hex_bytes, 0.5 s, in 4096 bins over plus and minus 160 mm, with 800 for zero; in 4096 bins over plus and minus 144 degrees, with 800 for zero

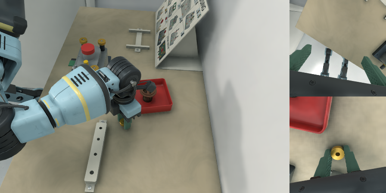R -34 647 466, 0 100 0, 59 0 -80, 27. L -215 428 1012, 0 100 0, 33 0 -94, 110. Base. Camera 661, 4 75 66, 100 -5 0

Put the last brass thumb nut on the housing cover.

7665DF4CD801803586FEC800800800800800800000800800800
